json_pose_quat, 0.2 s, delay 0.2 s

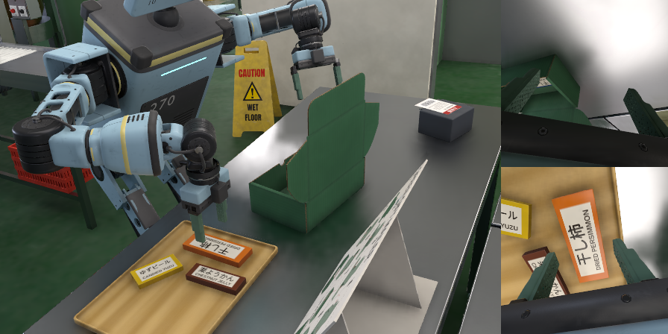R 529 -301 70, 0 0 -100, -14 99 0, 71. L 447 251 176, 36 -25 -90, 57 82 1, 110. Base. Camera 1226 -916 710, -59 65 -48, 76 64 -8
{"right": {"position": [0.529, -0.301, 0.070], "rotation": [0.002, 0.071, -0.997, -0.002], "gripper": 0.071}, "left": {"position": [0.447, 0.251, 0.176], "rotation": [0.215, 0.294, 0.929, -0.065], "gripper": 0.110}, "base": [0.000, 0.000, 0.000]}

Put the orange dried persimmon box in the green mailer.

{"right": {"position": [0.537, -0.301, 0.024], "rotation": [-0.001, 0.071, -0.997, -0.002]}}
